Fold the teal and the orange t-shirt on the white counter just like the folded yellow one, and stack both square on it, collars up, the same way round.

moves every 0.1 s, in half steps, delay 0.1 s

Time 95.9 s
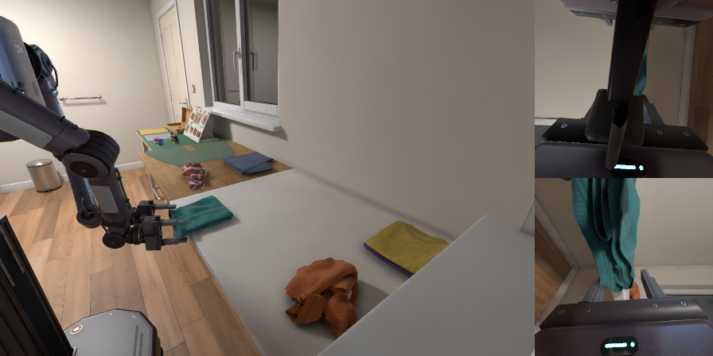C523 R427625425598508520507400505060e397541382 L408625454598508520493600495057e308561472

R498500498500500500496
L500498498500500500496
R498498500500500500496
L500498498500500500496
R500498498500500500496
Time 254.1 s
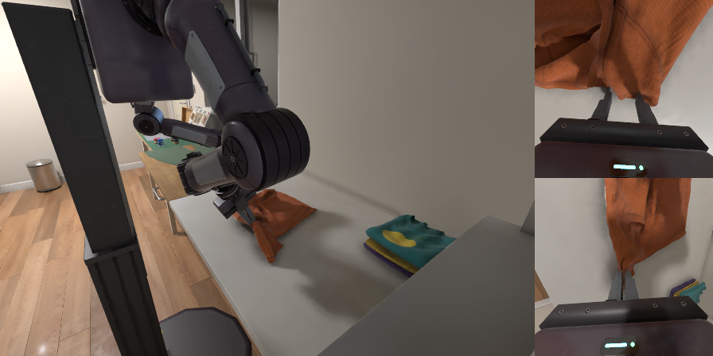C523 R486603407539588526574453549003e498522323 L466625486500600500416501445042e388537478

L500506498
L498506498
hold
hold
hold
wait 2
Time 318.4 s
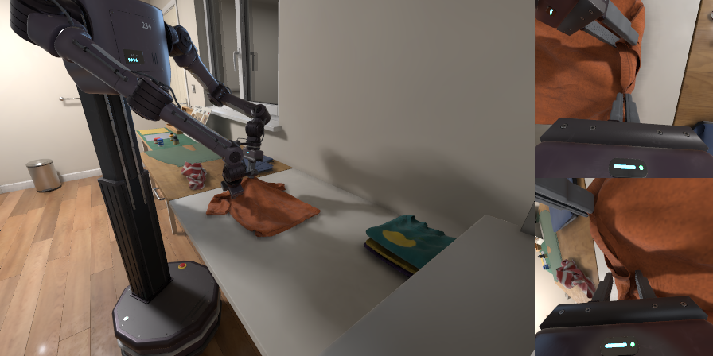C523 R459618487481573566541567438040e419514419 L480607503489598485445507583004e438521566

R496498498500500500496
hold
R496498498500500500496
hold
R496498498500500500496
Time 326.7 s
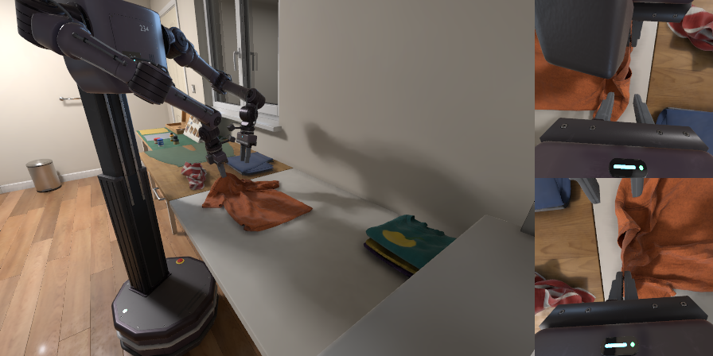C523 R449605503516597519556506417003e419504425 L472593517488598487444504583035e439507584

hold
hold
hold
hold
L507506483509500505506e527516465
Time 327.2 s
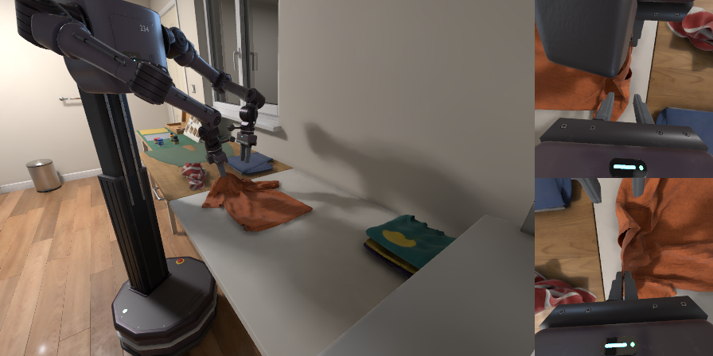C523 R448605504517597519556506417003e419504426 L472593518488598487444504583035e439507584

L513512471519500508500e554520433
L517514466523502510500e573500423
L516516473523502510500e580478425
L512516479521502510500e574472425
L509516483521502510500e563472420
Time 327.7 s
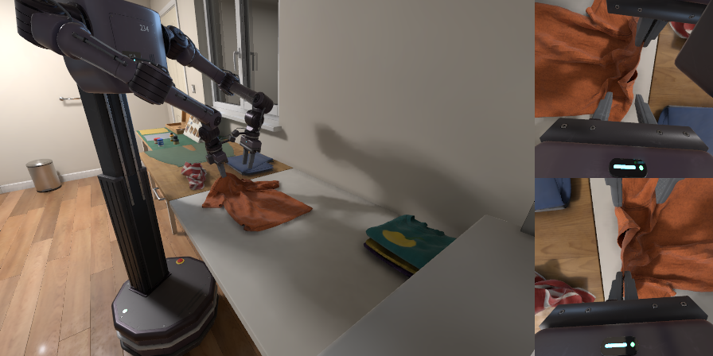C523 R449605503516597519556507417003e419504425 L476597511480598502445487583041e453507569

L505518490523500510500e553476417
L501520492523500510500e544480412
L499520494521502510500e534484411
L498520496521502508500e522490412
L494522501519502506500e511498421
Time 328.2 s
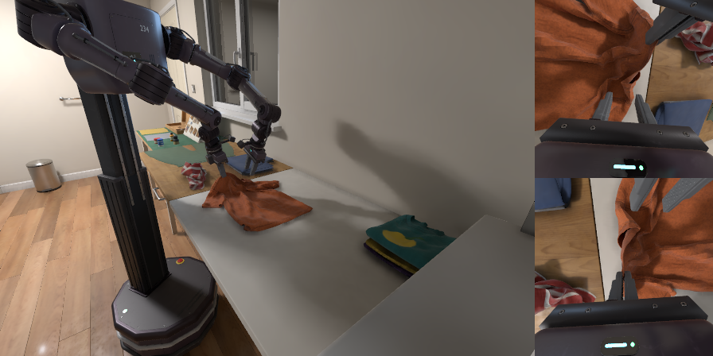C523 R449605503517597519556506417003e419504426 L478602508471593522448465578041e466501547

L490526503515500507500e502504432
L486528505512500505500e498510436
L486528505510502505500e493512440
L486528505506502503500e490512453
L487528507504500502500e489510467
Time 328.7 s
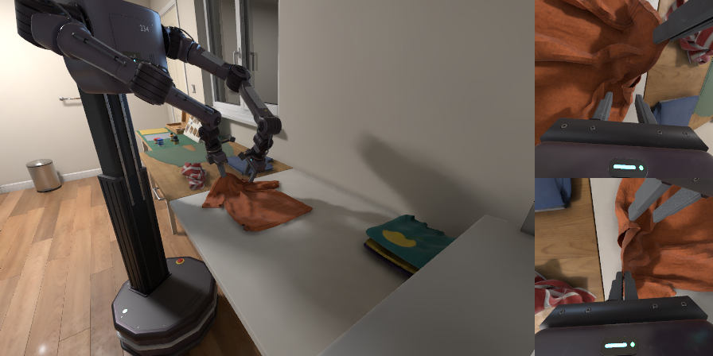C523 R449605503517597519556506417003e419504426 L476610509465587535452451573041e467502529

L485528511e492508479
L485524513e495506488
L489512509e497504494
hold
hold
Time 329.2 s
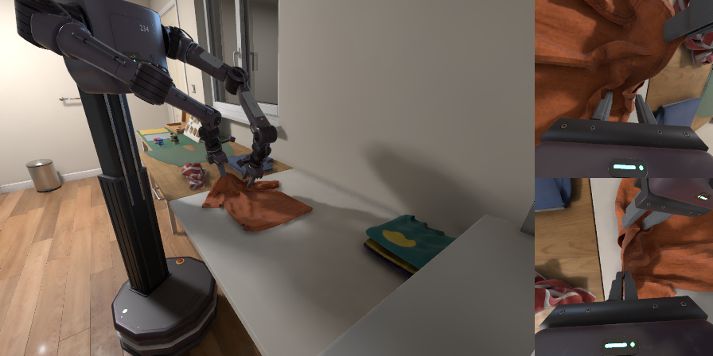C523 R449605503516597519556506417003e419504426 L473617512465586537452450572041e465504525

hold
hold
L496498500
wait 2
L492498505500500498496
L491498507
L493498507e504492498
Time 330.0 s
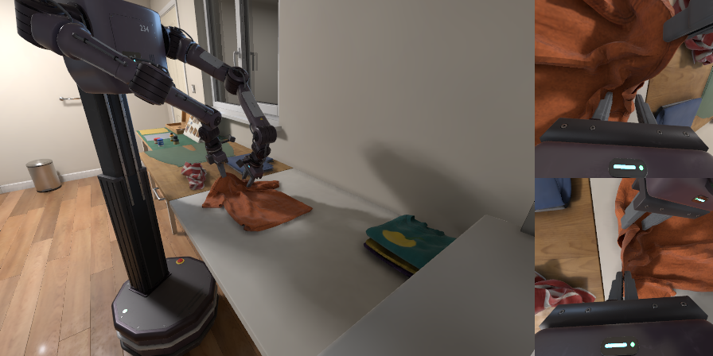C523 R449605503517597519556506417003e419504426 L473617512465586537452450572041e466504526

L494496503e505490491
L494494501500500500496
hold
L496496502500500500496
L494496505
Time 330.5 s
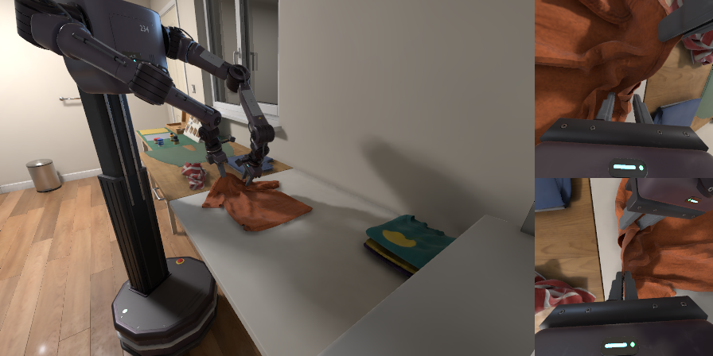C523 R449605503517597519556506417003e419504426 L472617513465586537452450572033e467502527

L494496505500500500496
L494496503
L494496503500500500496
L496496502
L496496500500500498496
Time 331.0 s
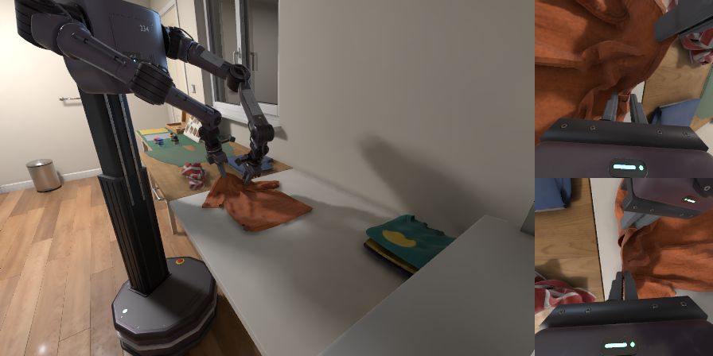C523 R449605503517597519556506417003e419504426 L471616514465586537452450572021e467501529

hold
L498498500500500500496
L498498500
L496498500500500500497
hold
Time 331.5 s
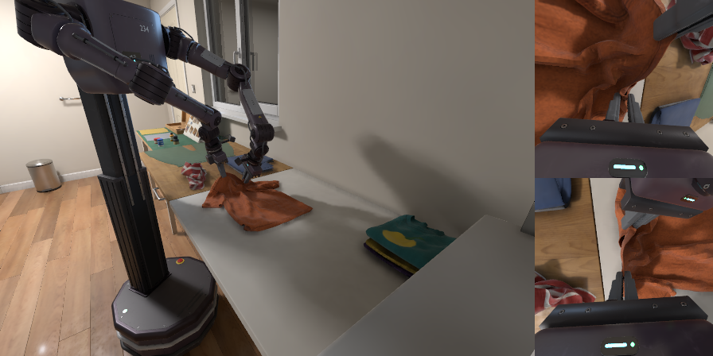C523 R449605503517597519556506417003e419504426 L471616514465586536452450572013e467501529

L498498500500500500497
hold
L496498498502500500497
hold
hold
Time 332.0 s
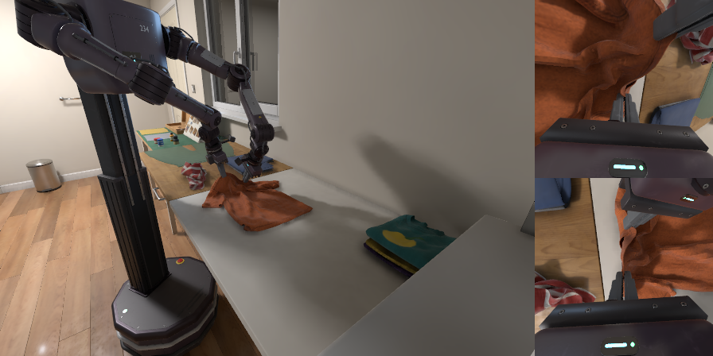C523 R449605503516597519556506417003e419504426 L471616514465586537452450572003e467501529

L496498500500500500506
hold
L498492502496500496500
L499484506487500493500
L499478508483500491500
L497478508483500489500
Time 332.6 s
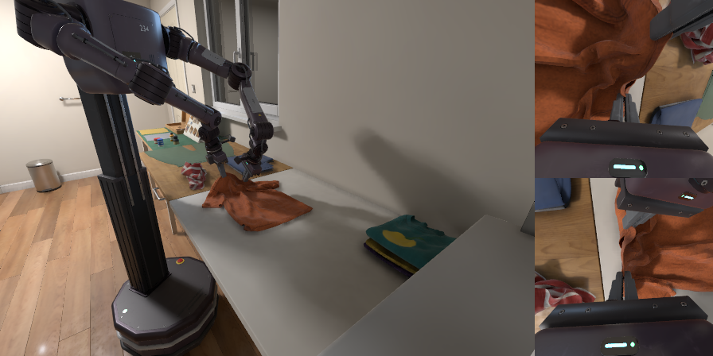C523 R449605503516597519556507417003e419504426 L471615515467588533451454574003e468499535

L497480508483500489500
L499480506481498492500
L499482506481498492500
L497482506481500492500
L497482506481500492500
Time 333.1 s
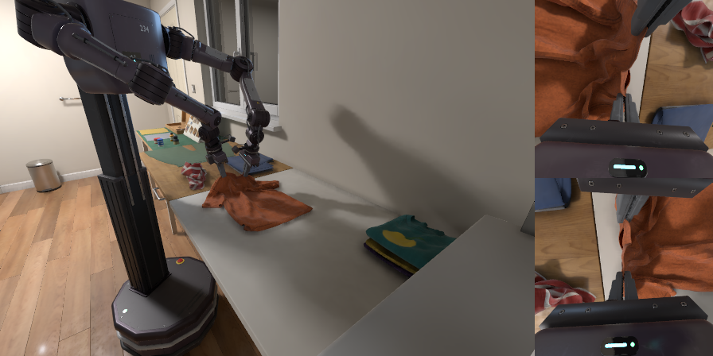C523 R449605503516597519556506417003e419504426 L471610517475595517447472580003e468491554

L499484508483500489500
L499484508483500489500
L497484508481498492500
L497490506486498495500
L496496502494500497500
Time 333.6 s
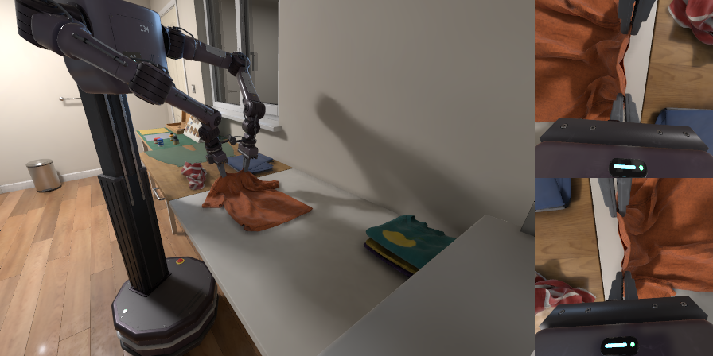C523 R449605503516597519556506417003e419504425 L472605519484599500445491583003e463486570

hold
hold
hold
hold
L498500500
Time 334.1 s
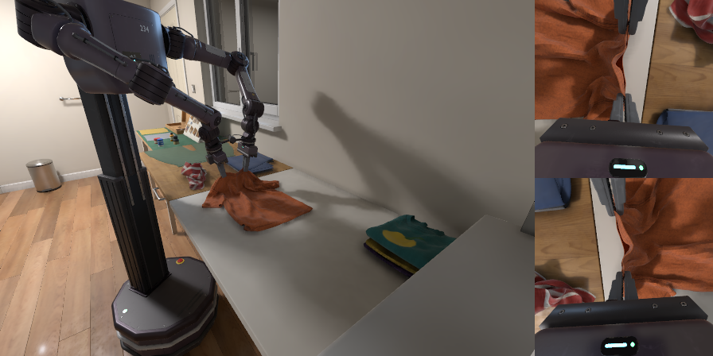C523 R449605503516597519556506417003e419504425 L471605520485599498445494583003e462485572

hold
hold
L498498500
R496500502500500496500 L496500504498500498500
R493500509499500492500 L495500509493500495500
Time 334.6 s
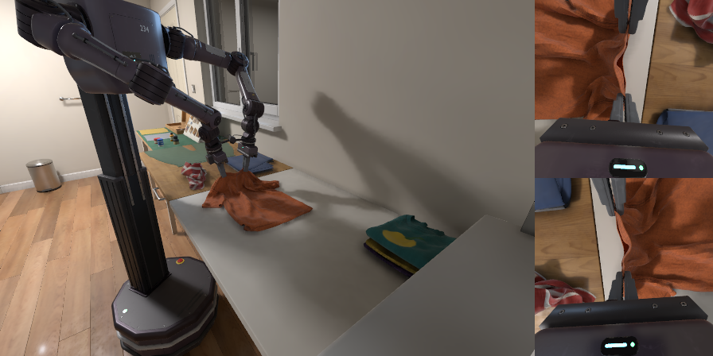C523 R449605503517597519556506417003e419504425 L472605520485599497445494583003e462485572

R491500513501500490500 L495500510489500493500
R493500513501500490500e492514503 L495500510489500493500
R493502511499502490500e488518503 L495500510489500493500
R493502509499502490500e490516505 L497500506491500493500
Re494508503 L498500504
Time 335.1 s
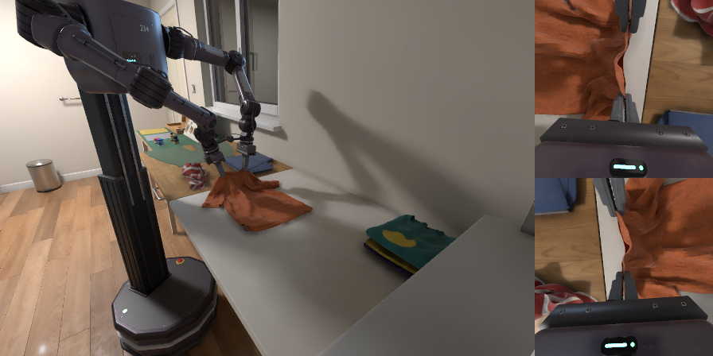C523 R447606507525595518555501417003e417507426 L471606523491599488445505583003e458484579

R496498500 L498498500
R498498500
hold
hold
hold
hold
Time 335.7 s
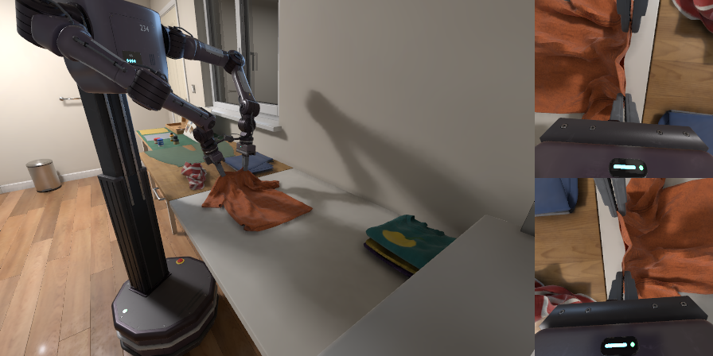C523 R447606507527595518555500417003e416508426 L471606523492599487445506583003e457483580

R498498500
hold
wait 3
R496508498e500510502 L496508500e502508498
R496524498e500526502 L496524500e502524498
R498538498e500538502 L498538498e502538498
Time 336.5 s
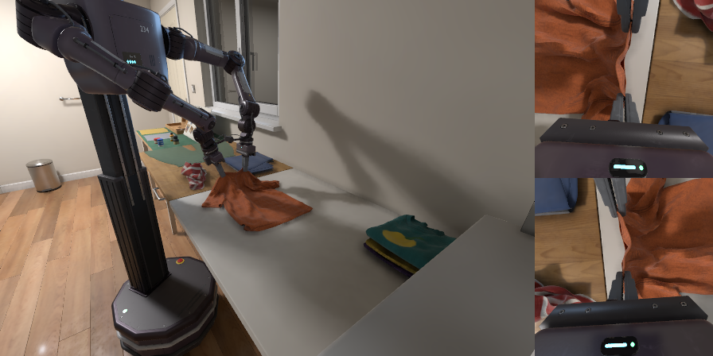C523 R447608508527595518555500417003e416509427 L471608523492599487445506583003e457484580

R500544500e500542504 L498544498e502544496
R498546500e498544504 L498544498e502544496
R498538498e500540502 L498538500e500540500
R498524498e504532498 L498524500e498530504
hold
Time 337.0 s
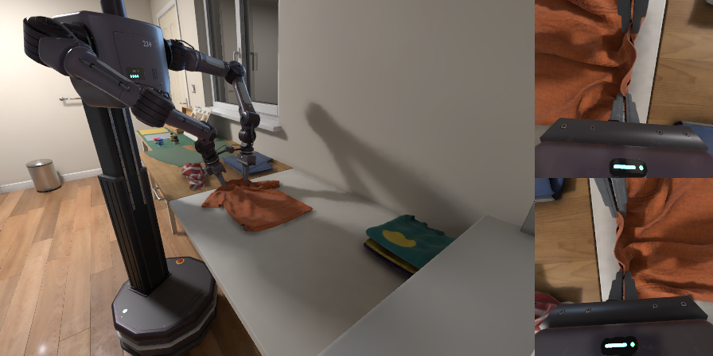C523 R447619508527595518555500417003e416520427 L471619523492599487445506583003e457495580

hold
hold
hold
hold
R495500507500500498500 L497500506496500496500
R493500513500500496500e491512507 L495502512491498493500
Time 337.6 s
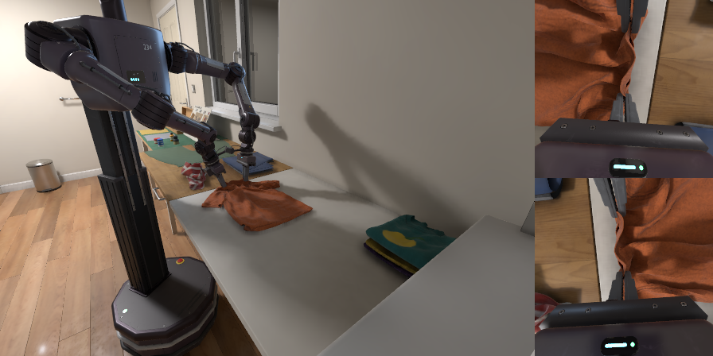C523 R447620508527595518555500417003e416522426 L471620523492599487445506583003e457497580

R491502515500500496500e486518505 L493502517489498489500
R489504513502500496500e488516505 L493502515489500489500
R491504511501500494500e490514505 L493504515491500491500
R493504511e489516507 L495504512491500491500
R493504511500500496500e489516509 L495504512491500491500
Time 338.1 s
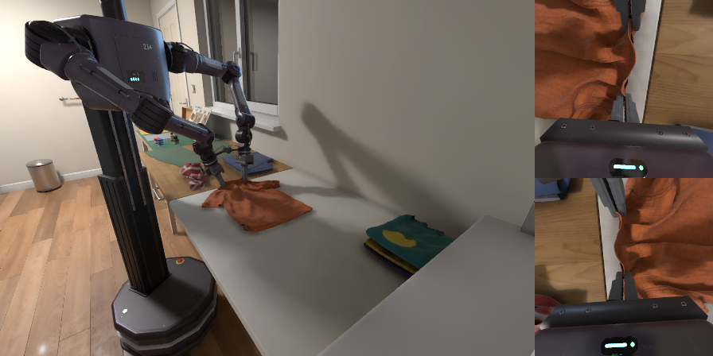C523 R445621511530593518555498417003e414526428 L470621527500598479445518582003e451495587

R491504511500500496500e489514509 L493504513491498491500
R491506511499500494500e489514509 L493506513491498491500
R491506511e489514509 L493508513491500491500
R491508509500500496500e489514509 L493508513491500491500
R491508509500500496500e489512509 L493506511491500493500
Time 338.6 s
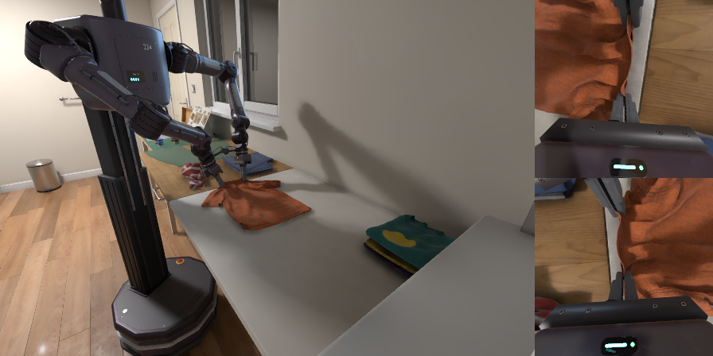C523 R444623515534592518555496417003e411530430 L469623531508595470447529579003e446494591

L497504506
L496500502498500498500
L498498498
hold
hold
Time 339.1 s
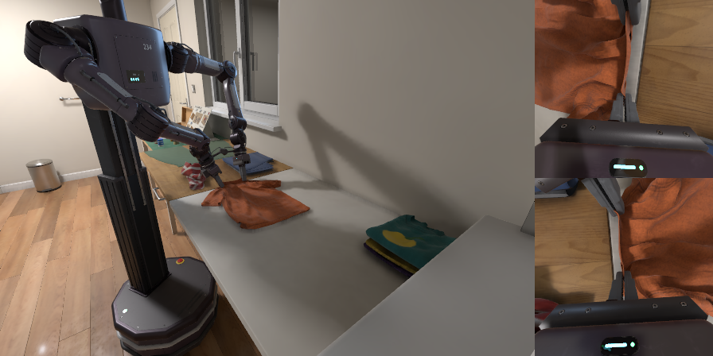C523 R443624516535592518555495417003e409531430 L468624533512593466448535578003e445494593

hold
R498498500500500500521 L498498500500500500521
hold
hold
L498500498
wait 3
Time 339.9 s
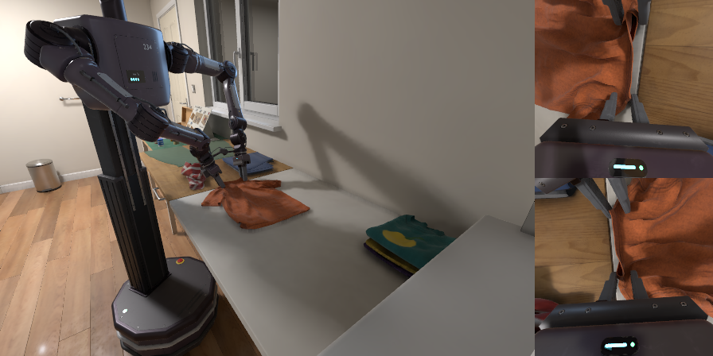C523 R443624516535592518555495417024e409531431 L469624533512593466448535578024e445494593

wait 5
R494496503502500500500 L494494505504500502500
R489488509504498502500 L489490511509500505500
R489476509504498504500 L491478513511500507500
R492464505505500506500 L493466511513500507500
R494460497 L498458504510500505500
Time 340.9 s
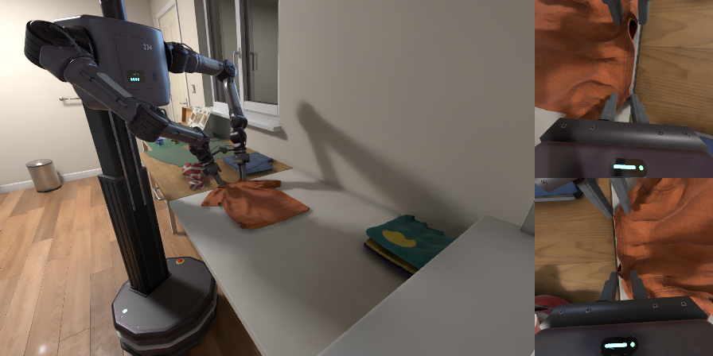C523 R442621518534592520556498417024e409531430 L467622535508595471447529580024e444492594

R495462492500500504500 L504460500508498501500
R497464490498500504500 L508462497508498501500
R497464488496500502500 L510462495510500501500
R497464484496500502500e506494495 L509464493510500501500
R499466484498500504500e506492495 L511464491508498499500
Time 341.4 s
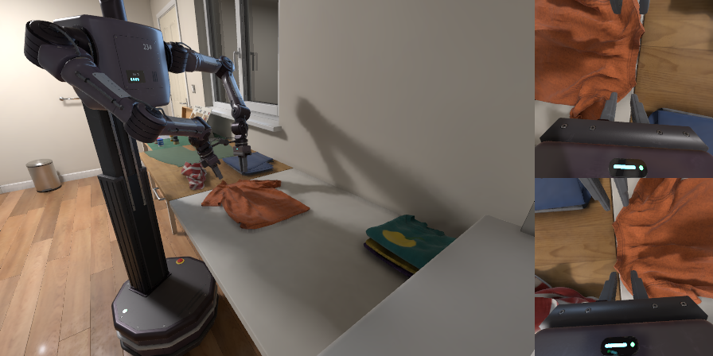C523 R441611516530593520556500417024e409531426 L469611535506598480446520582024e442489596

R498468482496500504500e504494496 L513466491508500499500
R498470480496500504500 L515468491508500499500
R498470480496500504500 L515470487508500499500
R500472476497500506500 L517470486508498499500
R500472474497500506500 L521470486508498497500
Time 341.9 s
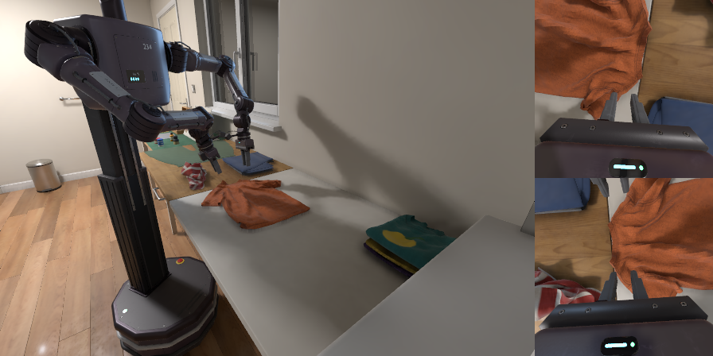C523 R441602511526595517556500417024e410530423 L473602533507599487445514582024e443487595

R501472472496500504500 L521472484508500497500
R501474472494500505500 L522474482508500499500
R503476470495500507500e513482493 L524476482508500499500
R502480476e517478490 L519480484
R501490486 L507490491
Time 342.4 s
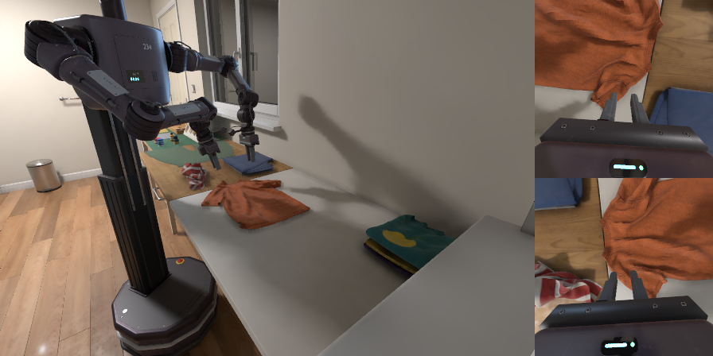C523 R442595503521597514556500417024e412527421 L480595528508600495445509583024e449488591

L498496498502500500500
L496498500
hold
R493502491500500502496e504494496 L508502499500500500496
R487506471498500502500e506484479 L528506500502500500500
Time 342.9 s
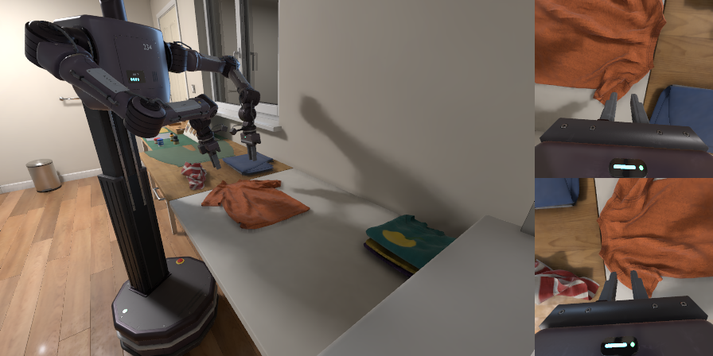C523 R443594502520597513556500417024e413526420 L481594527509600496445508583024e450488590

R486512457496502502500e509476467 L542508500
R484514455498502504500e509474467 L546510502504498500500
R484516459498500504496e505482469 L542514502504498500496
R484518461496500504500 L538516503504500500500
R483520465496500504496 L537518505504500500496e524502474
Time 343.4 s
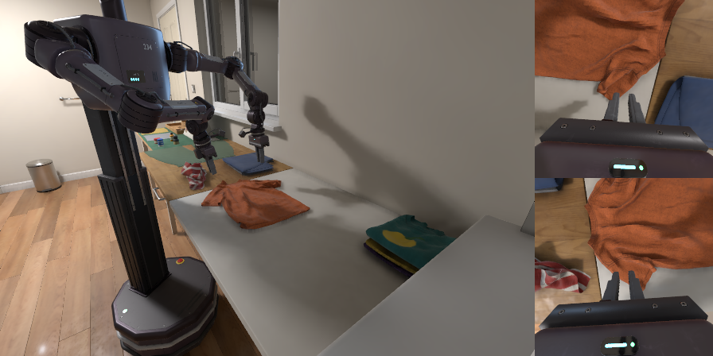C523 R439597492517598511555500417016e414521412 L492597528508600498444506583016e455490584

R483520467498500504500 L537518505
R483524465498500504497 L536520503502500500497
R483528465496500504500 L534526503
R483530469496500504500 L534528503504500500500
R485534471496500504500 L533530505504500502500
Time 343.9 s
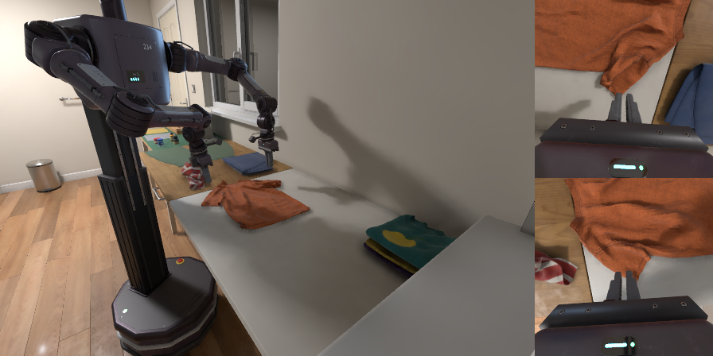C523 R435604483513599509555500417007e411522405 L503604529508600501444504583008e460492577

R486536473496500504500 L528534503
R488538479496500504500 L522536504502500500500
R491538487498500504500 L514536505502500500500
R493538493 L508538501
R495540494 L504542502
